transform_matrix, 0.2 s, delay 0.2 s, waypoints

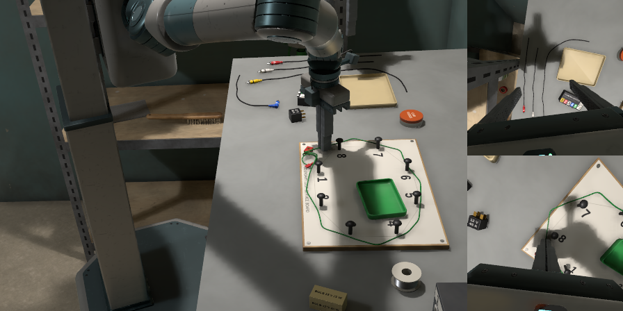R 399 -391 16, 0 0 -100, 18 -98 0, 1. L 613 -15 142, 0 0 -100, 0 -100 0, 128. Camera -136 -1580 867, 21 80 -56, 95 -30 -8
right matrix: 0.983 0.184 0.002 0.399 0.184 -0.983 0.000 -0.391 0.001 0.000 -1.000 0.016; gripper: 0.001
left matrix: 1.000 0.000 -0.002 0.613 0.000 -1.000 0.002 -0.015 -0.002 -0.002 -1.000 0.142; gripper: 0.128

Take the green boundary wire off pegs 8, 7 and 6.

right matrix: 0.983 0.183 0.002 0.391 0.183 -0.983 -0.002 -0.390 0.002 0.002 -1.000 0.018; gripper: 0.000
left matrix: 1.000 0.000 -0.001 0.613 0.000 -1.000 0.001 -0.015 -0.001 -0.001 -1.000 0.143
